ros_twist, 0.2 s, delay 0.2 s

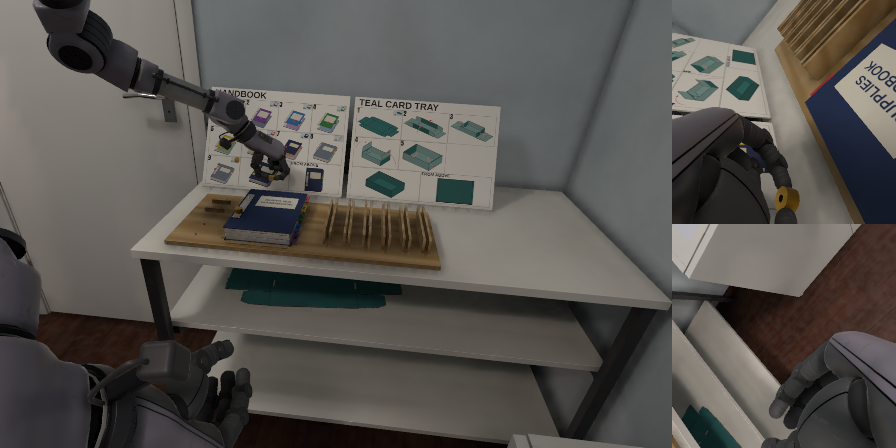R 273 -207 183, 37 90 -23, 26 -34 -91, 16, tips 15 31 124, 22 62 125, 5 62 125, -12 63 122, -31 63 109. L 384 548 63, 9 19 -98, -97 23 -5, 6, tips 15 -31 108, 22 -59 110, 5 -43 67, -12 -41 60, -27 -39 55. Base. Camera 297 -485 491, 23 85 -48, 97 -23 5

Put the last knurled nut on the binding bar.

right_twist: {linear: {x: 0.000, y: 0.000, z: 0.000}, angular: {x: 0.00, y: 0.00, z: 0.00}}
right_gripper: {position: 0.016}
right_thumb: {thumb_x: 0.000, thumb_y: 0.000, thumb_z: 0.000}
right_index: {index_x: 0.000, index_y: 0.000, index_z: 0.000}
right_middle: {middle_x: 0.000, middle_y: 0.000, middle_z: 0.000}
right_ring: {ring_x: 0.000, ring_y: 0.000, ring_z: 0.000}
right_little: {little_x: 0.000, little_y: 0.000, little_z: 0.000}
left_twist: {linear: {x: -0.005, y: -0.079, z: 0.024}, angular: {x: -0.95, y: 0.19, z: 0.75}}
left_gripper: {position: 0.000}
left_thumb: {thumb_x: 0.001, thumb_y: -0.005, thumb_z: -0.005}
left_index: {index_x: 0.000, index_y: 0.000, index_z: 0.000}
left_middle: {middle_x: 0.000, middle_y: 0.001, middle_z: -0.011}
left_ring: {ring_x: 0.000, ring_y: -0.001, ring_z: -0.005}
left_little: {little_x: 0.000, little_y: -0.005, little_z: -0.006}
cmd_vel: {linear: {x: 0.000, y: 0.000}, angular: {z: 0.00}}
